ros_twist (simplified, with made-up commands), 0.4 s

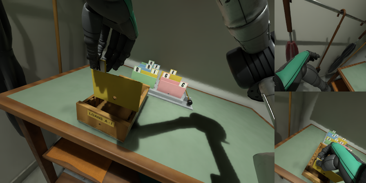R 512 -101 178, 21 12 -97, 73 -68 8, 0, tips 15 41 125, 21 55 125, 4 53 125, -13 50 122, -27 50 109. L 366 320 293, 51 -58 -63, -75 -67 1, 96, tips 15 12 123, 21 -106 124, 4 -106 125, -13 -107 122, -28 -104 102. Base. Head -33 9. Camera 283 -50 258, 68 -54 -50, -49 -84 24

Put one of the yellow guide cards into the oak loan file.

right_twist: {linear: {x: 0.018, y: 0.008, z: -0.016}, angular: {x: 0.05, y: 0.05, z: 0.09}}
right_gripper: {position: 0.000}
right_thumb: {thumb_x: 0.000, thumb_y: 0.000, thumb_z: 0.000}
right_index: {index_x: 0.000, index_y: 0.000, index_z: 0.000}
right_middle: {middle_x: 0.000, middle_y: 0.000, middle_z: 0.000}
right_ring: {ring_x: 0.000, ring_y: 0.000, ring_z: 0.000}
right_little: {little_x: 0.000, little_y: 0.000, little_z: 0.000}
left_twist: {linear: {x: 0.000, y: 0.000, z: 0.000}, angular: {x: 0.00, y: 0.00, z: 0.00}}
left_gripper: {position: 0.096}
left_thumb: {thumb_x: 0.000, thumb_y: 0.000, thumb_z: 0.000}
left_index: {index_x: 0.000, index_y: 0.000, index_z: 0.000}
left_middle: {middle_x: 0.000, middle_y: 0.000, middle_z: 0.000}
left_ring: {ring_x: 0.000, ring_y: 0.000, ring_z: 0.000}
left_little: {little_x: 0.000, little_y: 0.000, little_z: 0.000}
cmd_vel: {linear: {x: 0.000, y: 0.000}, angular: {z: 0.000}}
head: {pan: 0.00, tilt: 0.00}
